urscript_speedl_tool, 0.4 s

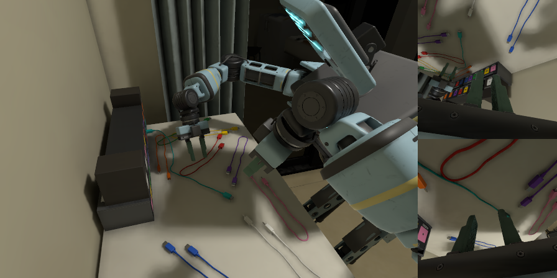R -49 557 715, 20 87 -45, 91 0 42, 36. L 85 341 396, -39 86 32, -63 1 -78, 14. Base. Camera 1433, -1 56 83, 100 2 0

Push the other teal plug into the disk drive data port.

speedl(in_tool([-0.192, 0.042, 0.110, -0.50, -0.02, -0.85]), a=5) # right
rq_move(172) # right
speedl(in_tool([0.000, 0.000, 0.000, 0.00, 0.00, 0.00]), a=5) # left
rq_move(222) # left
set_base([0.000, 0.000, 0.000])
